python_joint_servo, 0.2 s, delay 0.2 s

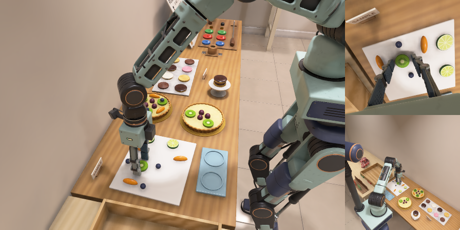R joints -29 63 0 75 0 41 34, 545 292 32, 0 0 -100, -8 -100 0, 54. Torso joints 427. Base. Camera 336 775 678, 16 -74 -65, -97 -22 1
arm.servo_j([-0.511, 1.106, 0.008, 1.316, -0.009, 0.724, 0.596])
arm.gripper.move(0.054)
torso.move(0.427)
base.move(0.000, 0.000, 0.000)

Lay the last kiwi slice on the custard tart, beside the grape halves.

arm.gripper.move(0.034)
